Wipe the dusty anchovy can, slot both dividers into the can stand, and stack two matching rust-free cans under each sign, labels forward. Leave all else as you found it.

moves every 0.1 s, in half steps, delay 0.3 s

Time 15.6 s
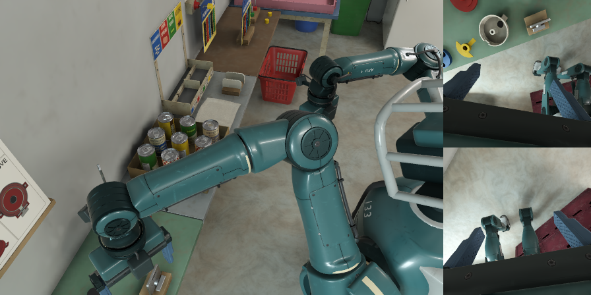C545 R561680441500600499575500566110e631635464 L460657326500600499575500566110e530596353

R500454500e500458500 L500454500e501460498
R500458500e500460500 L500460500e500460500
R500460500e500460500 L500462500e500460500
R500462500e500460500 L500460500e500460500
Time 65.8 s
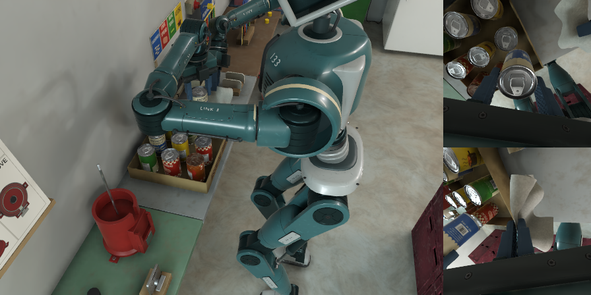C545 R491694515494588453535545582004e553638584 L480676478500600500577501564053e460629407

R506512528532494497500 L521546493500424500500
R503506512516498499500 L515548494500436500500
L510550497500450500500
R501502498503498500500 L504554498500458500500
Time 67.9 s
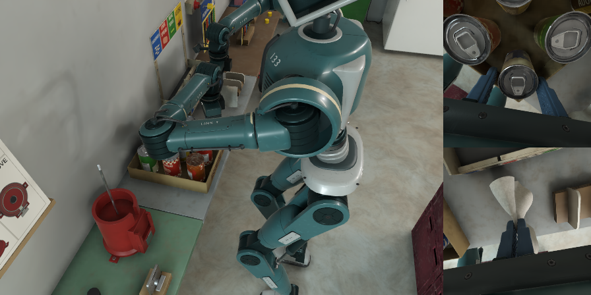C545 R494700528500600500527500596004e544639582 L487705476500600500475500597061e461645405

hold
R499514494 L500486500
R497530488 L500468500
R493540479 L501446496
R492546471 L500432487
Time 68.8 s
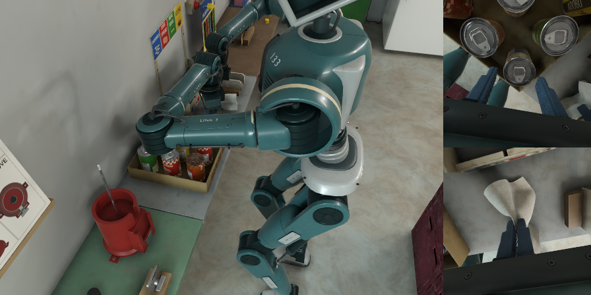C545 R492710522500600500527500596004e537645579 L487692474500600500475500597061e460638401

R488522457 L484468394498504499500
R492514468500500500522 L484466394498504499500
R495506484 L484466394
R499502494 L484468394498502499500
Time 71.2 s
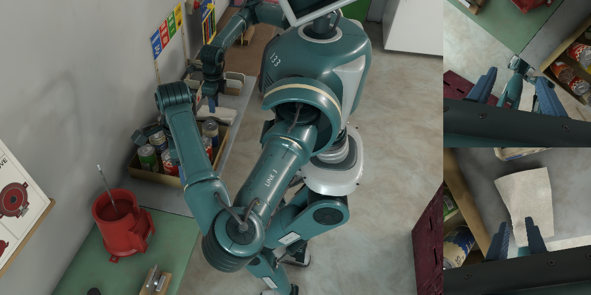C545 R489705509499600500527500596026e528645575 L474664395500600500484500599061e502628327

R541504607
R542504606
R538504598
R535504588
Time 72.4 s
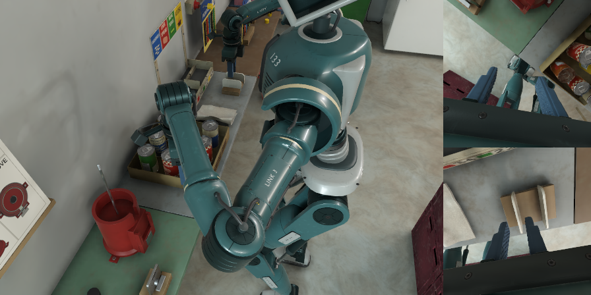C545 R506702552500600500528501596026e572633585 L474664395500600500484500599061e502628327

R501542498500498500500
R503548500
R502542501
R500532500500500500474
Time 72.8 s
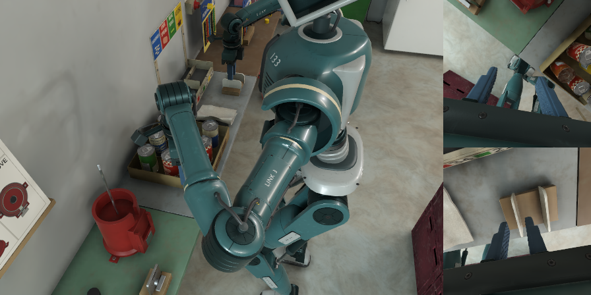C545 R505707552500600500527500596026e570634585 L474664395500600500484500599061e502628327

R498516499
R500504500
hold
hold
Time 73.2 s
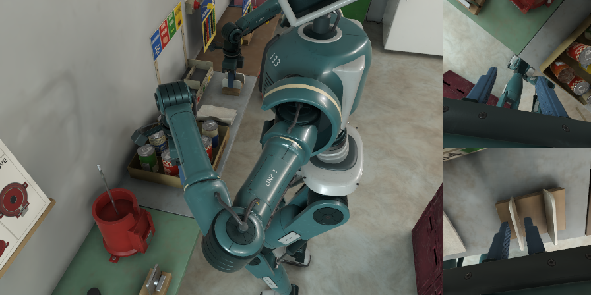C545 R506714552500600500527500596014e569636585 L474664395500600500484500599061e502628327

hold
R500498500
R497486500
R496470502
R488462506
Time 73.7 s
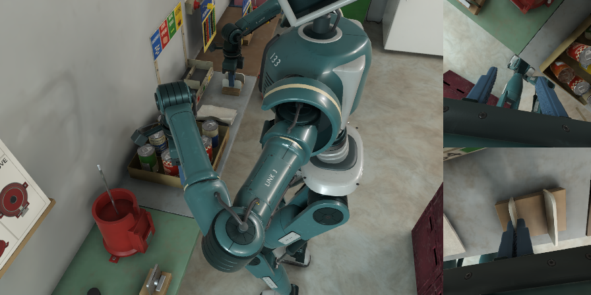C545 R506714552500600500527500596003e569636585 L474664395500600500484500599061e502628327

R476460512
R453468522
R429478533e449506501
R408488543e428508498
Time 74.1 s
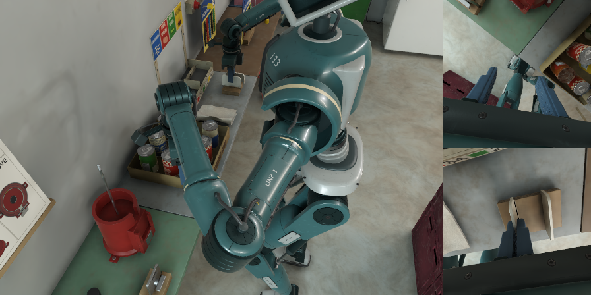C545 R504708553500600500527500596003e569635585 L474664395500600500484500599061e502628327

R398496547
R402498545
R415500541
R445508528
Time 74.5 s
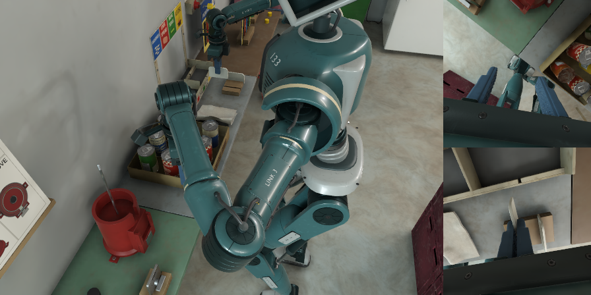C545 R487704561500600499527501596003e554637584 L474665395500600500484500599061e502628327

R475516513
R492514504
hold
hold
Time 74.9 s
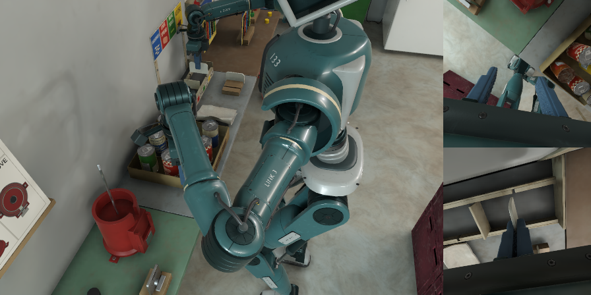C545 R471705568500600499527501596003e544639582 L474664395500600500484500599061e502628327

hold
R502502501
R502506504
R502508504
R501506498
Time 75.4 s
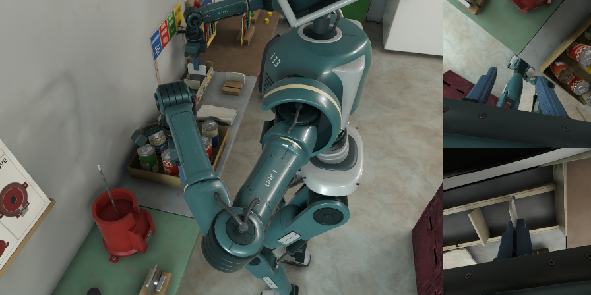C545 R471706569500600500527501596003e544640582 L474664395500600500484500599061e502628327

R501506498
R500504503
hold
R500502497
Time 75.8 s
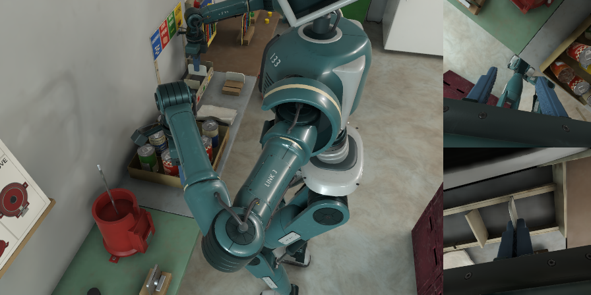C545 R471707569500600500527501596003e544640582 L474664395500600500484500599061e502628327

R500504497
R502504501
R502504504
R500502500
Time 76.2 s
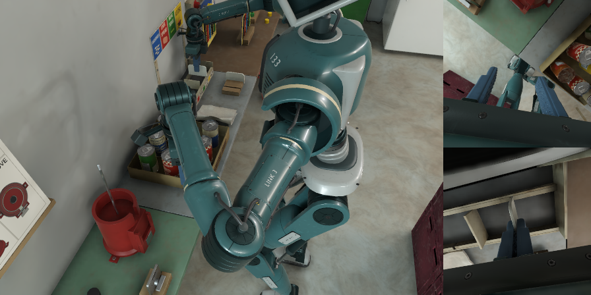C545 R471708569500600500527500596003e544640582 L474664395500600500484500599061e502628327

R498504499
R498508499
R500510500
R500510500
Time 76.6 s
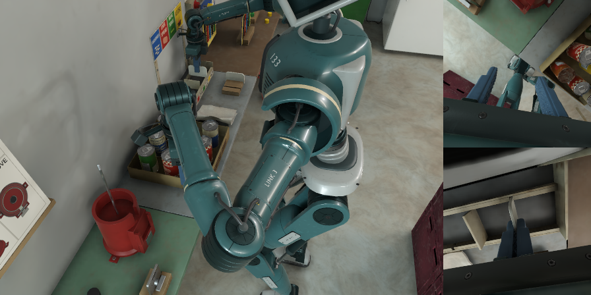C545 R471709569500600499527501596003e544641582 L474664395500600500484500599061e502628327

R500510500
R500510500
R500508500
R500506500
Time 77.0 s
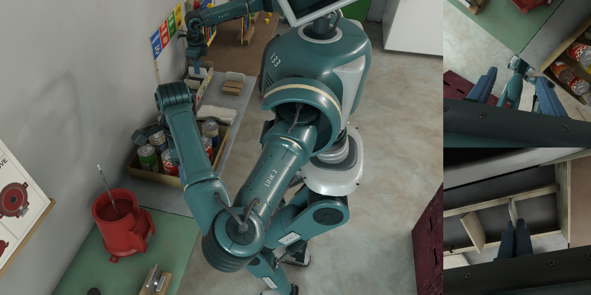C545 R471711569500600499527501596003e543641582 L474664395500600500484500599061e502628327

hold
hold
R500500500
hold
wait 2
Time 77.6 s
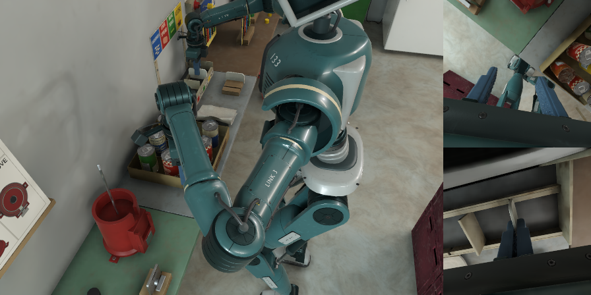C545 R471712569500600500527500596003e543642582 L474664395500600500484500599061e502628327

R500502500500500500523
hold
hold
hold
hold
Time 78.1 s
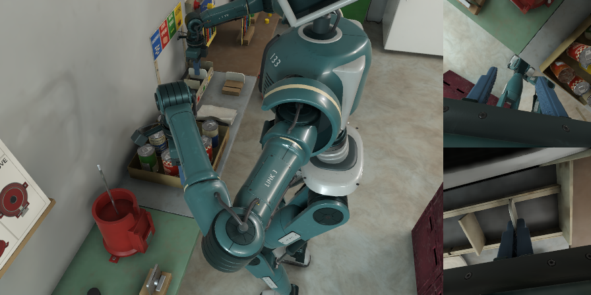C545 R471712569500600500527501596008e543642582 L474664395500600500484500599061e502628327

hold
R500496500
R500484500
R503470500
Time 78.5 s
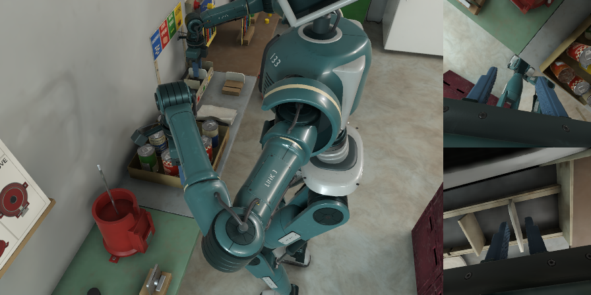C545 R471712569500600500527501596026e543642582 L474664395500600500484500599061e502628327

R512456497
R528450496
R561466494500502500500
R586488491
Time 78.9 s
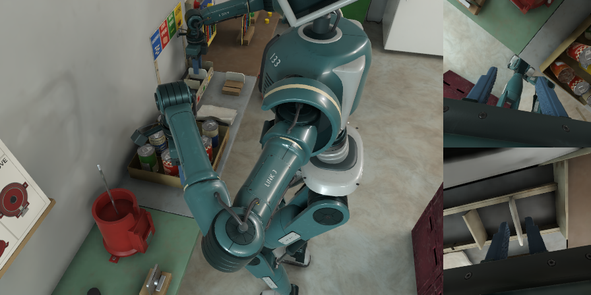C545 R472706569500600500527500596026e545640582 L474664395500600500484500599061e502628327

R603498489
R604502487
R598504488
R581506490
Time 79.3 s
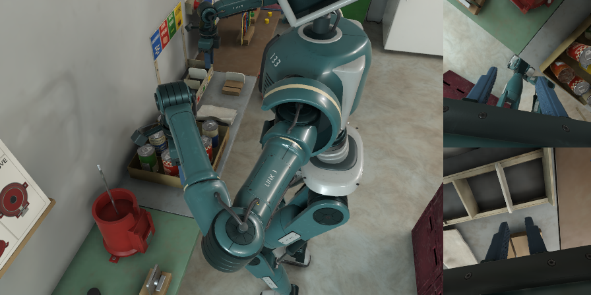C545 R489701567499600500528500596026e561636585 L474664395500600500484500599061e502628327

R558504494
R536502495
hold
hold
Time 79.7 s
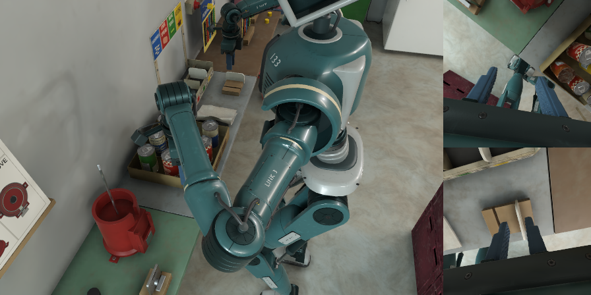C545 R507702565499600500528500596026e578631584 L474664395500600500484500599061e502628327

R500500500
R500500500500502500500
hold
hold
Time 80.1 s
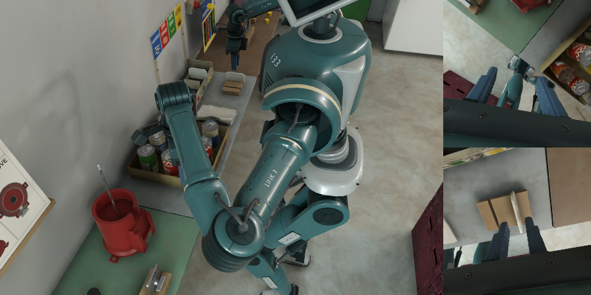C545 R509702564500600500528500596026e580630584 L474664395500600500484500599061e502628327

R500514500
R500528500500498500500
R500540500
R500546500
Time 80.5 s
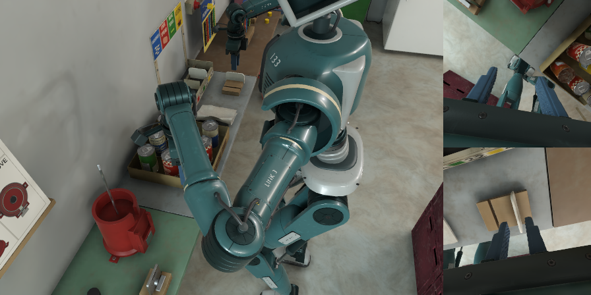C545 R509703564499600500529500596026e579631584 L474664395500600500484500599061e502628327

R498544499
R498532499500500500474
R500516500
hold
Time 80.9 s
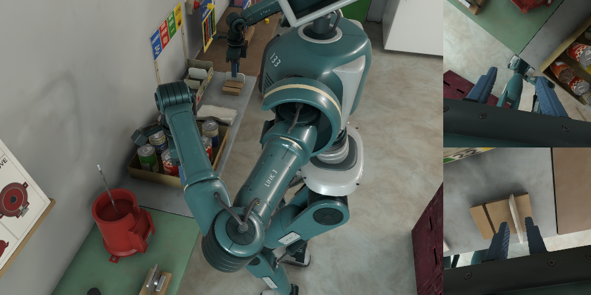C545 R509712564500600500528500596026e577632584 L474664395500600500484500599061e502628327

R500500500
hold
hold
R500498500
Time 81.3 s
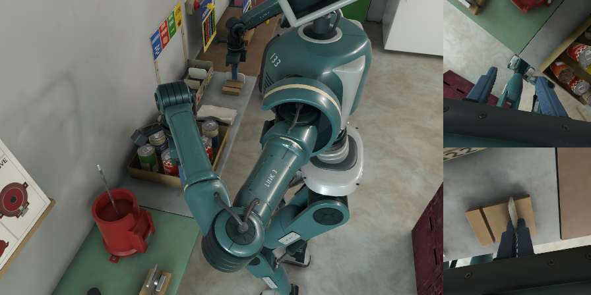C545 R509714564500600500528500596003e576633585 L474664395500600500484500599061e502628327

R498486499
R497472498
R492464491
R483460482
R466466469
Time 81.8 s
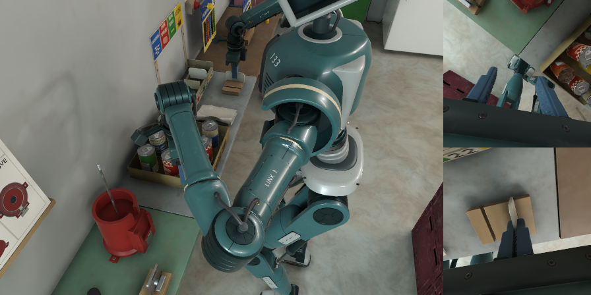C545 R509711564500600500527500596003e577632584 L474664395500600500484500599061e502628327

R448476452
R432488437e409522503
R420494427
R415498421
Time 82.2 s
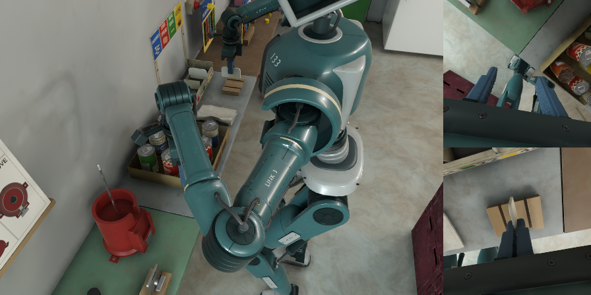C545 R502704557500600500528500596003e569635585 L474664395500600500484500599061e502628327

R416500422
R413498430
R411498441
R415498472
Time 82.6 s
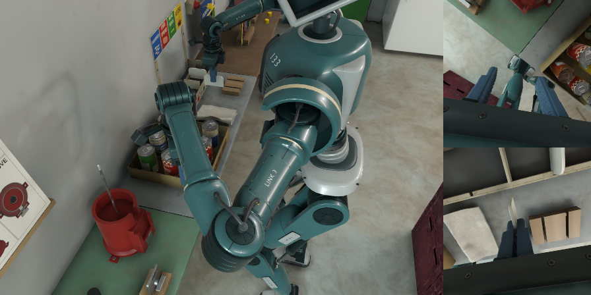C545 R483704541500600500528500596003e545640582 L474664395500600500484500599061e502628327

R423502501
R449510511499498502500
R475516509
R492512504
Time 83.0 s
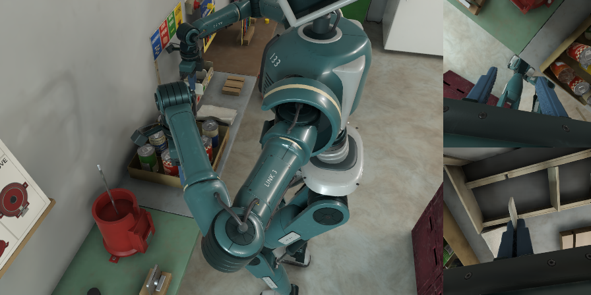C545 R465704534500600500528500596003e527643575 L474664395500600500484500599061e502628327

R499504502
hold
hold
hold
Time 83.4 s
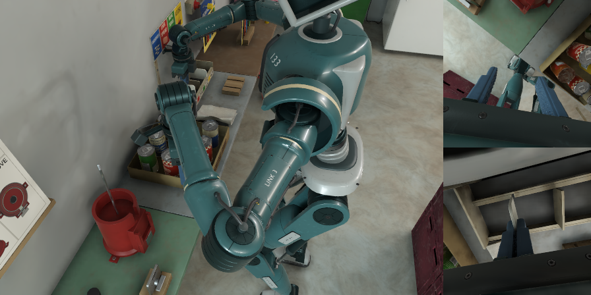C545 R462706535500600500527501596003e525644573 L474664395500600500484500599061e502628327

R500504503
R499508504
R500508500
R498506496
R500504500
R501504506
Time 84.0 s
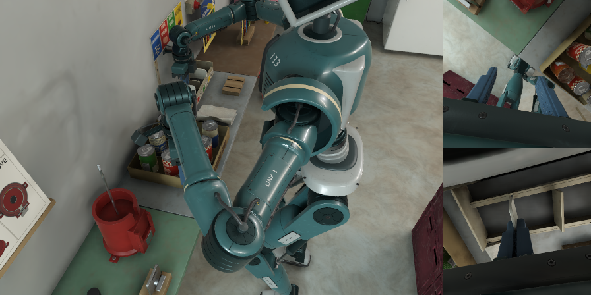C545 R462707535500600499527501596003e525645573 L474664395500600500484500599061e502628327

R500502503
R500502497
R500502500
R500502503
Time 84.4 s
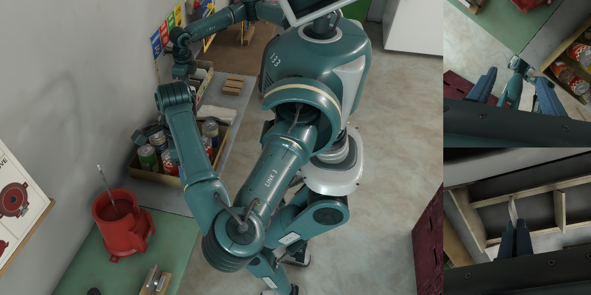C545 R461708535500600499527501596003e525645573 L474664395500600500484500599061e502628327

R500504503
R500506500
R500508500
R500508500
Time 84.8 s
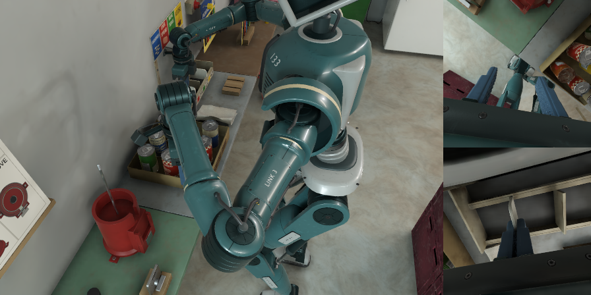C545 R461708535500600499527501596003e525645573 L474664395500600500484500599061e502628327

R500508500
R500510500
R500512500
R500510500
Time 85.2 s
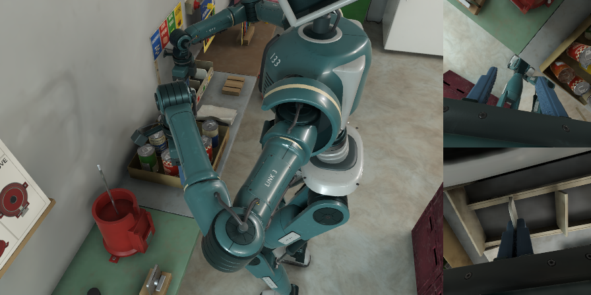C545 R461710535500600499527501596003e525646573 L474664395500600500484500599061e502628327

R500506500
hold
hold
R500500500
hold
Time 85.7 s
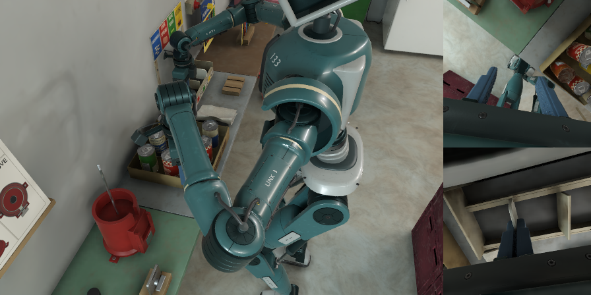C545 R461712535500600500527501596003e525647573 L474664395500600500484500599061e502628327

hold
hold
R500500500500500500523
hold
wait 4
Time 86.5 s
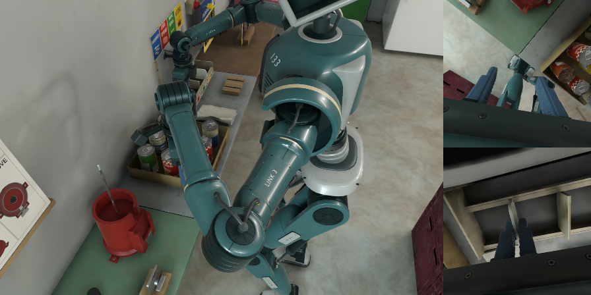C545 R461712535500600500527501596017e525647573 L474664395500600500484500599061e502628327

R500496500
R500484500
R501468498
R501448496
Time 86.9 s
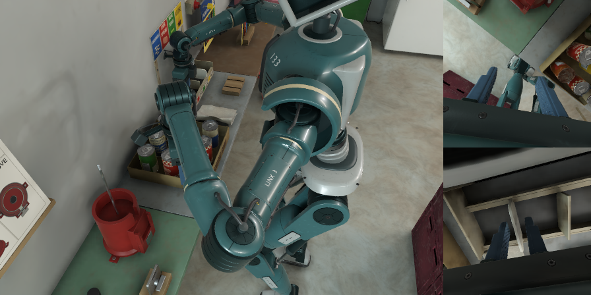C545 R461711535500600500527501596026e525646573 L474664395500600500484500599061e502628327

R497438485500500500508
R489446459
R480462431501500498515
R474474406
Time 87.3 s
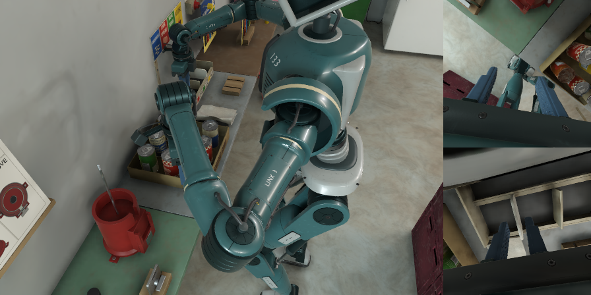C545 R461701534499600499527501596030e525643573 L474664395500600500484500599061e502628327

R471482391500500500513
R471484387
R470486388500500500511
R473488398
